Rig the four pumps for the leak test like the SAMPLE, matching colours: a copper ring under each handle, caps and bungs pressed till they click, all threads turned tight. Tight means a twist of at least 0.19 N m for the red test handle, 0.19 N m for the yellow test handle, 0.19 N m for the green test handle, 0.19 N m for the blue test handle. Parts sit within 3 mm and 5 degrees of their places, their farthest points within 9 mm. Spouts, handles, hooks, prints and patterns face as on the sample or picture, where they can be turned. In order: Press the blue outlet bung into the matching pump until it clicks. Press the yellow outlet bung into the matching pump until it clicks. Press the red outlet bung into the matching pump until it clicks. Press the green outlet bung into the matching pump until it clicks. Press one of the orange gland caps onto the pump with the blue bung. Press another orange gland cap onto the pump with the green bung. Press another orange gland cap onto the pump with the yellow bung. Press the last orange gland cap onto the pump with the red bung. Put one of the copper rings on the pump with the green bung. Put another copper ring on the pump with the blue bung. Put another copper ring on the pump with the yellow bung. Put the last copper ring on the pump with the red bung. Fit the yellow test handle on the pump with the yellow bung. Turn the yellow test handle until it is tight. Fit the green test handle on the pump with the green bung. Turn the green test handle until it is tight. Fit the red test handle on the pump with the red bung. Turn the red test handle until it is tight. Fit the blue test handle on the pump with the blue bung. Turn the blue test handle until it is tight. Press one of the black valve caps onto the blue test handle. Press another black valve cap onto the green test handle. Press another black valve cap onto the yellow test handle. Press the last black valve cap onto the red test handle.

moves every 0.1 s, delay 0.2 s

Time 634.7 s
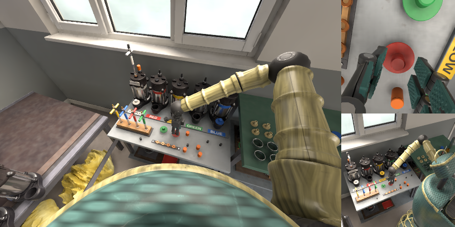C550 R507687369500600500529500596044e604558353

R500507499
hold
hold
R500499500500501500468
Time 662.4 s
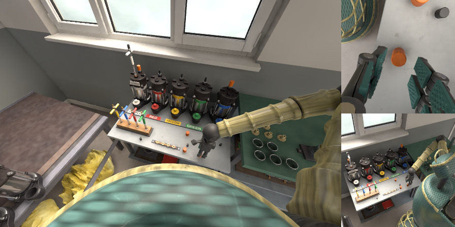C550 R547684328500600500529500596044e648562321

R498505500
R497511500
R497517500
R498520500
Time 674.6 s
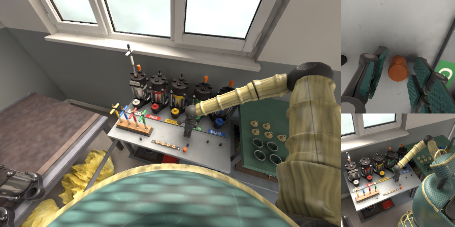C550 R529694369500600500529500596035e621562344

hold
hold
R499492500500500500490
R499483500
R499470501e507482494
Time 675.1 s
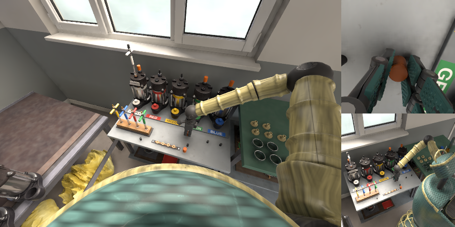C550 R529694369500600500529500596022e621562344

R499460503e510478491
R499451506e508472490
R497446511e504470491
R495443516e503468491
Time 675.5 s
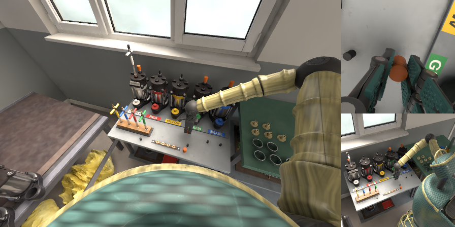C550 R529685369500600500529500596022e624556342

R494444521e499471493
R492446526e497474495
R491449531e493478498
R490453535e489481501
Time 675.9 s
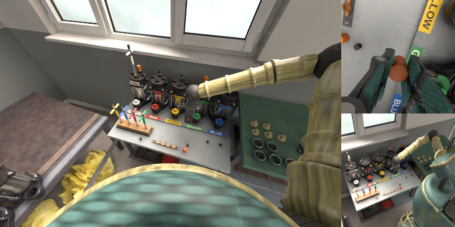C550 R527659376500600500529500596022e626542338

R490454538e486483503
R489457540e483486506
R488460543e481489508
R488462546e478491510
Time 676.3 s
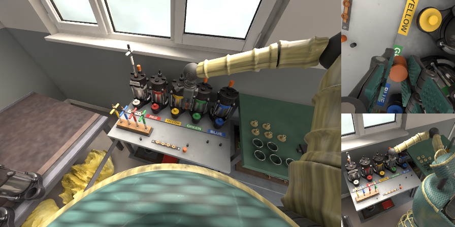C550 R523637390500600500529501596022e621533337

R488464547e475492511
R489466548e473494512
R491469550e472497513
R493474553e470502515
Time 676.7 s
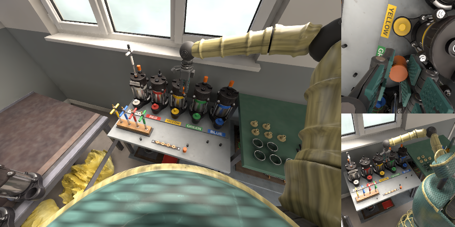C550 R518620410500600499529501596022e612529342

R495479553e469505515
R499488548e472508514
R502497541e475510513
R503503530e483510509
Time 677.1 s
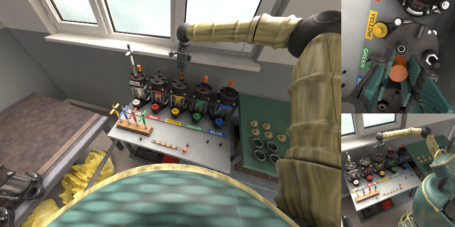C550 R515609429500600499529501596022e599530348

R504506519
R503505508
hold
R500500500
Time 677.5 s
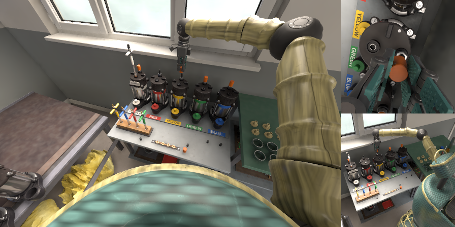C550 R516608446500600499529501596022e591534352

hold
R500501500
R502505500
R503509500
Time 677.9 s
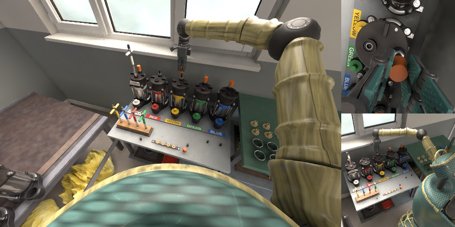C550 R516609446500600500529500596022e591534353

R502511500
R501510500
R500510500
R500511499
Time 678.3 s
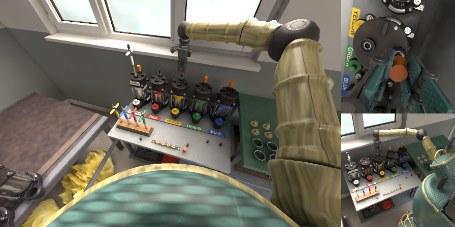C550 R517611447500600500529500596022e591535353

R500516499e502509502
R500520500e501511503
R500520500e500510503
R499519500e500509502
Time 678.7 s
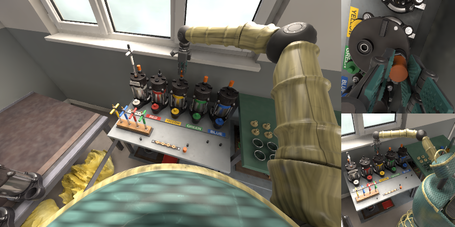C550 R518617446500600500529500596022e591538354

R499520500e500509502
R499518500e500508502
R500511500
R500504500
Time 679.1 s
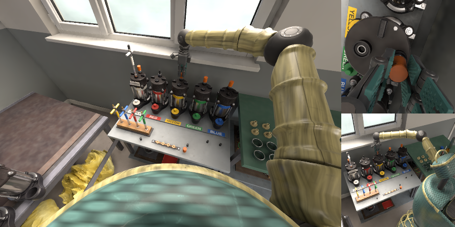C550 R518620448499600500529500596022e591540355

R500502500
hold
R499502500
hold
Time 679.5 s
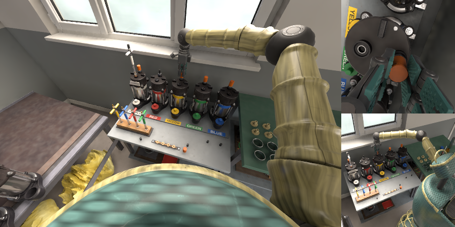C550 R518619447499600500529500596022e592539354

hold
R499501500
R500500500500500499518
hold
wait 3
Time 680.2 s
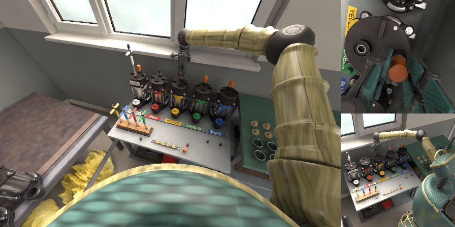C550 R518620446500600500529500596029e591539354

hold
hold
R500491500
R499482498500500500504
R496475489500499500500e507488494
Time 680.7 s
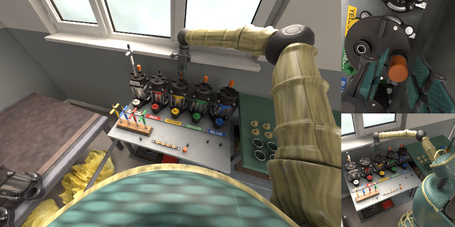C550 R518620446500600500529500596040e591539354

R494475477500497500500
R495484461500495500500
R496495449500493500500e530485483
R498508442499491500500e532493484
